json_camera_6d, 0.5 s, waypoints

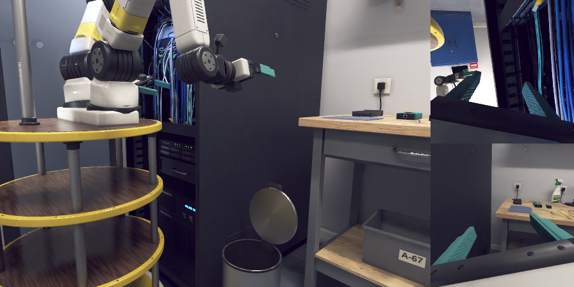R 116 -192 864, 61 -5 79, 78 -18 -61, 110. L -244 -249 1304, 85 28 -45, 53 -45 72, 85. Camera 988, 1 -99 -16
{"right": {"position": [0.116, -0.192, 0.864], "rotation": [-0.170, -0.983, 0.069, 0.775, -0.177, -0.606], "gripper": 0.110}, "left": {"position": [-0.244, -0.249, 1.304], "rotation": [0.006, 0.847, 0.531, 0.529, -0.453, 0.717], "gripper": 0.085}}

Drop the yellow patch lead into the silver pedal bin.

{"right": {"position": [0.115, -0.192, 0.864], "rotation": [-0.171, -0.983, 0.069, 0.775, -0.177, -0.607], "gripper": 0.110}, "left": {"position": [-0.258, -0.206, 1.341], "rotation": [-0.041, 0.623, 0.781, 0.567, -0.629, 0.532], "gripper": 0.068}}
